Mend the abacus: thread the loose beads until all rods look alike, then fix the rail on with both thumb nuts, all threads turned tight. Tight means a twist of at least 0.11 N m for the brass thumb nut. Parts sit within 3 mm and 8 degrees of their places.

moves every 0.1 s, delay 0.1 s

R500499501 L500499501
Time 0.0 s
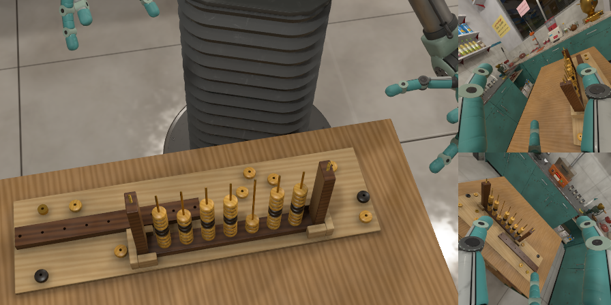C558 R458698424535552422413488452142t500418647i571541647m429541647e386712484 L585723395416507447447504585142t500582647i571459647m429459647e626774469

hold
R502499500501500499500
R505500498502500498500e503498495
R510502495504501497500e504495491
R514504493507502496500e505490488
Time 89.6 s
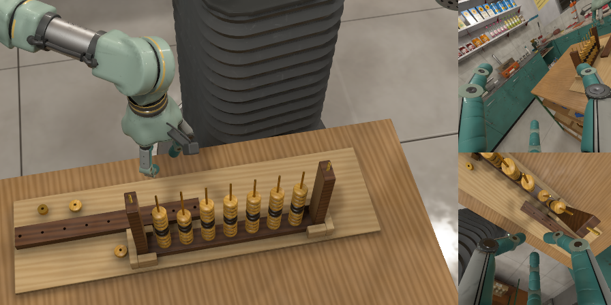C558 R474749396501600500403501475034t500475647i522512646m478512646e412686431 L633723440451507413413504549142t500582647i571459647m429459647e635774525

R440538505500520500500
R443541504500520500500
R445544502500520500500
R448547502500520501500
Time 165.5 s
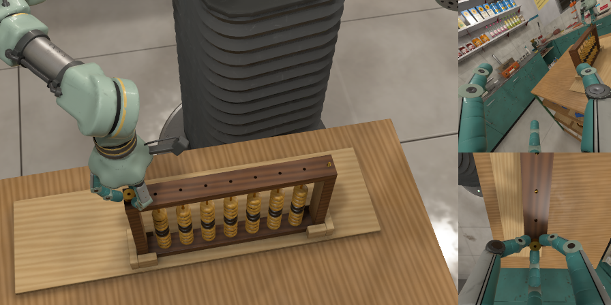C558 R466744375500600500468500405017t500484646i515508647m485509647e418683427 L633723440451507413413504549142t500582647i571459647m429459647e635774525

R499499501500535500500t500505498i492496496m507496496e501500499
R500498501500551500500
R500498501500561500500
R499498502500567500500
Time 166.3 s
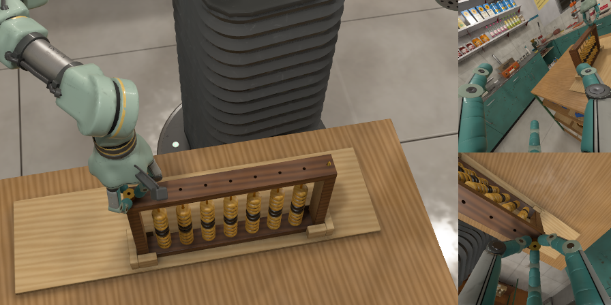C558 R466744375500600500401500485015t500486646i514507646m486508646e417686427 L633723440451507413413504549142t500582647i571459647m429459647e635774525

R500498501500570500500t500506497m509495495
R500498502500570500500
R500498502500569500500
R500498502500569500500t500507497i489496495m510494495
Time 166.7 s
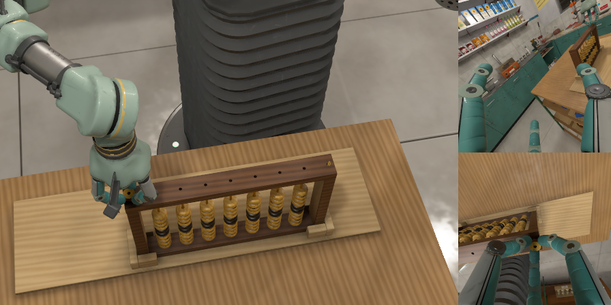C558 R466744375500600500421500561014t500486646i514507646m486508646e417688426 L633723439451507413413504549142t500582647i571459647m429459647e635774525

R500498501500569500500
R500498502500570500500
R500498501500570500500
R501498502500569500500
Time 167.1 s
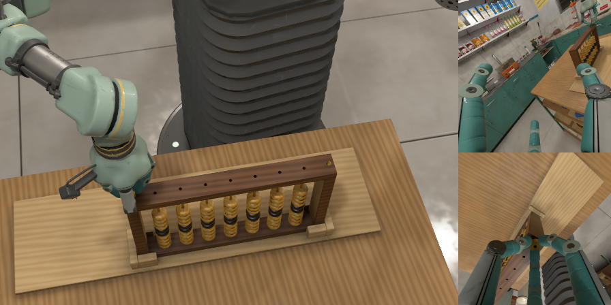C558 R466744375500600500488500599014t500486646i514507646m486508646e416691426 L633723439451507413413504549142t500582647i571459647m429459647e635774525

R501497501500569500500
R501497502500569500500e503504497
R501497501500569500500t500506497i490497495m508495496
R501498501500569500500
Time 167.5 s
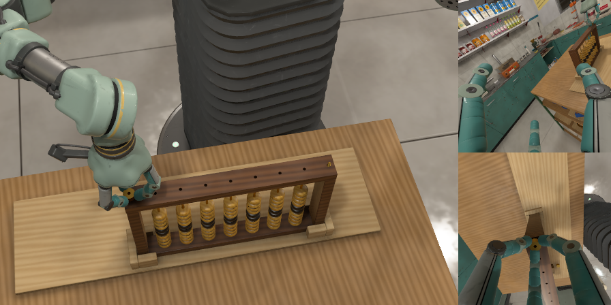C558 R466744375500600500563500578014t500486646i514507646m486508646e416693425 L633723440451507413413504549142t500582647i571459647m429459647e635774525

R501498502500570500500
R501497502500570500500i490497496
R501497502500564500500
R501497501500554500500
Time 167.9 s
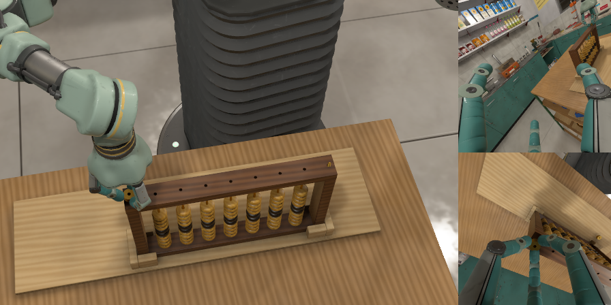C558 R466744375500600500600500509014t500486646i513507646m486508646e416696425 L633723439451507413413504549142t500582647i571459647m429459647e635774525

R501498501500539500500
R501497501500522500500
hold
Ri492498496m508496496
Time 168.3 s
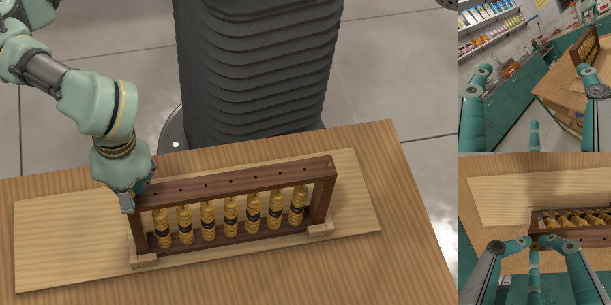C558 R466744375500600500591500459014t500486646i513507646m486508646e417698424 L633723439451507413413504549142t500582647i571459647m429459647e635774525

Rt500506497
Rt500505498
Rt500504498i494498497m506497497
Rt500501499i498499499m502499499
Rt500499500i501500500m499500500
Rt500498500i502501500m498501500
Rt500497500i503502500m497502500
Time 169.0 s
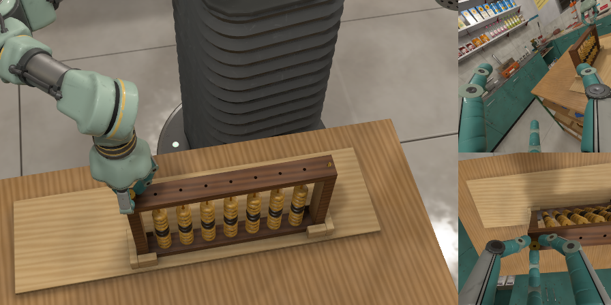C558 R466744375500600500590500457017t500484646i514508646m484508647e417698424 L633723440451507413413504549142t500582647i571459647m429459647e635774525

Rt500497500i503503500m496502500
Ri503502500m498502500
R499500501t500497500m499501500
R499500501500499500500i502501500
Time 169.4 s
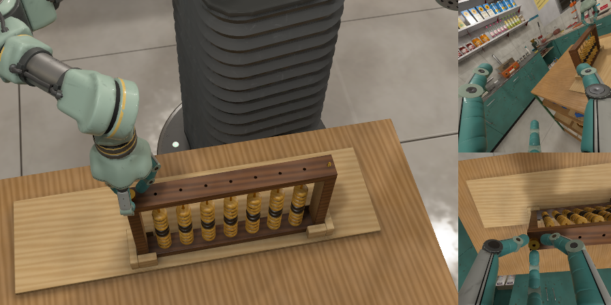C558 R466744375500600500590500457024t500481646i518510646m481510647e417697424 L633723440451507413413504549142t500582647i571459647m429459647e635774525

R499499502500489500500
R499498502500475500500
R500497501499458500500m500501500
R500497501499445500500
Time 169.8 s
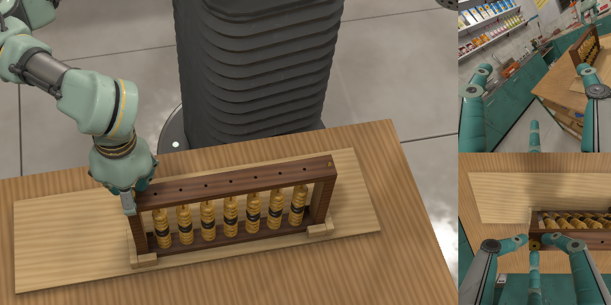C558 R466744375500600500596500473027t500479646i519511646m481510647e417697424 L633723440451507413413504549142t500582647i571459647m429459647e635774525

R500497501500437500500
R500498501500434500500
R500498501500433500500
R500499501500433500500
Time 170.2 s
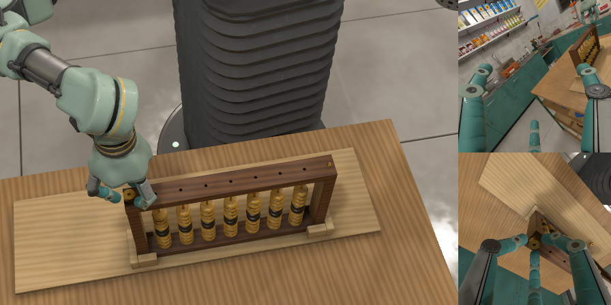C558 R466743375500600500591500542027t500479646i519511646m481511647e417694425 L633723440451507413413504549142t500582647i571459647m429459647e635774525

R500499502500433500500
R500499502500433500500
R500498501500433500500
R499499501500432500500
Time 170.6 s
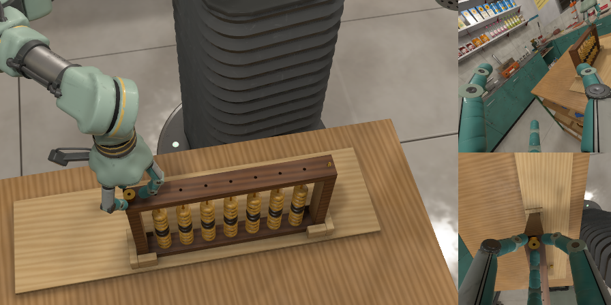C558 R466744375500600500536500593027t500479646i519511646m481511647e417692425 L633723440451507413413504549142t500582647i571459647m429459647e635774525

R499499501500432500500
R499499501500433500500
R500498501500433500500
R500498501500433500500
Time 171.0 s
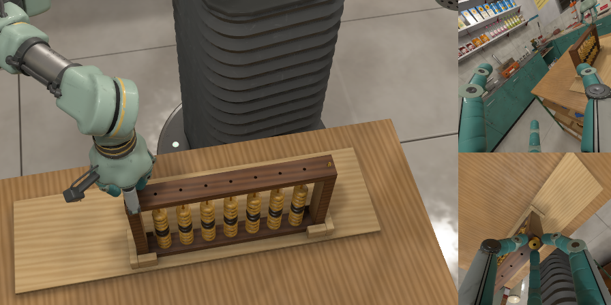C558 R466744375500600500460500592027t500479646i519511646m481511647e417689426 L633723440451507413413504549142t500582647i571459647m429459647e635774525

R500499501500433499500
R499499502500433499500
R499499502500433500500
R499498501499432500500
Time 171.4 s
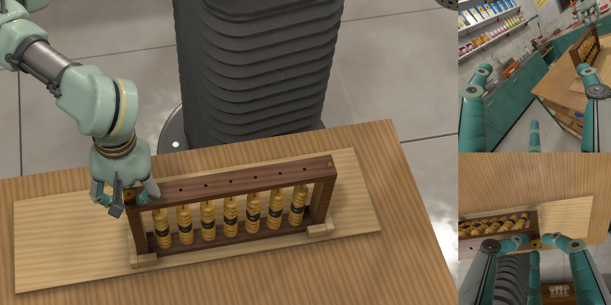C558 R466744375500600500407500538027t500479646i519511646m481511647e417687426 L633723440451507413413504549142t500582647i571459647m429459647e635774525

R500499501499432500500
R500499501500432500500
R500499501500433500500
R500499501500434500500
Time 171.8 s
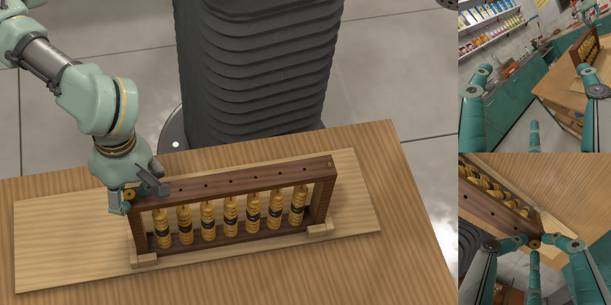C558 R466744375500600500408500462027t500479646i519511646m481511647e417685426 L633723440451507413413504549142t500582647i571459647m429459647e635774525

R500500501500443500500
R500500502500454500500
R500500502500471500500
hold
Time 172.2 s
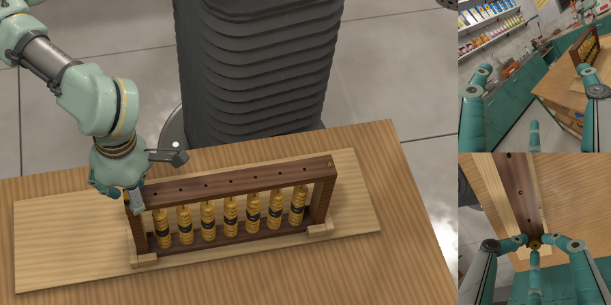C558 R466744375500600500451500413027t500479646i519511646m481511647e417684427 L633723440451507413413504549142t500582647i571459647m429459647e635774525

hold
Rt500503500i497498500m503498500
Rt500504500i496498500m504497500
R499499501500500500500t500504500i496498500m504497500
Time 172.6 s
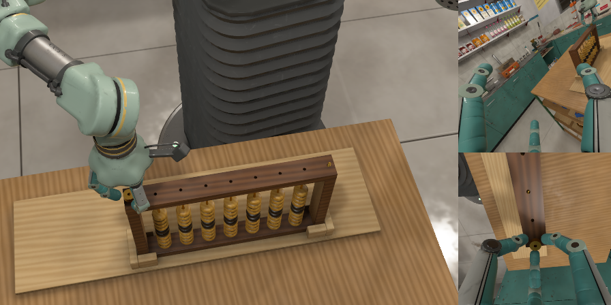C558 R466744375500600500455500411024t500480646i518510646m483510647e417684427 L633723440451507413413504549142t500582647i571459647m429459647e635774525

Rt500502500i498499500m501499500
Rt500503499i496497498m505497498
Rt500506498i492495496m509495496
Rt500508496i488493493m512493493
hold
R500498501500502500500i489495494
R500498501500512500500i489496495
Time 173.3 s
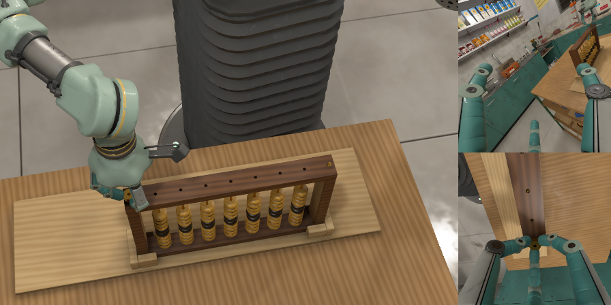C558 R466744375500600500455500411014t500485645i514507645m487507646e417684427 L633723439451507413413504549142t500582647i571459647m429459647e635774525

R500498502500525500500m510494495e503500498
R500498502500542500500
R500498502500556500500
R500498501500564500500
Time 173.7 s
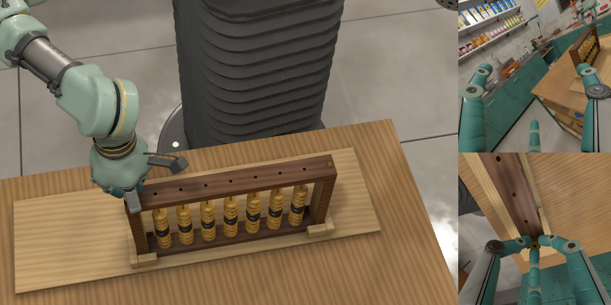C558 R466744375500600500430500429014t500485645i514507645m487507646e418684427 L633723440451507413413504549142t500582647i571459647m429459647e635774525

R500498501500568500500
R500498501500568500500
R500498502499569500500
R500497502499569500500
